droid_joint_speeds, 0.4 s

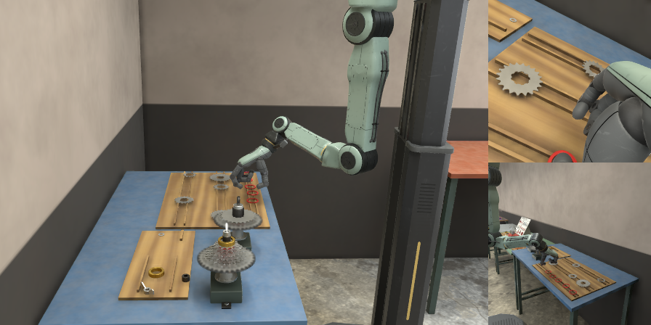R joints 45 -7 109 36 -87 -46, 427 -143 73, -2 22 -97, 99 14 1, 31, tips 21 22 131, 22 91 132, 8 52 90, -13 48 80. Torso joints 752. Base. Camera 297 1452 678, 9 -95 -30, -99 -10 2

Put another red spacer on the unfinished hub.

[0.14, 0.05, -0.28, 0.05, 0.08, -0.26, 0.73, 0.000, 0.000, 0.000, 0.000, 0.000, 0.000, 0.000, 0.000, 0.000, 0.000, 0.000, 0.000, 0.000, 0.000, 0.000, 0.000]
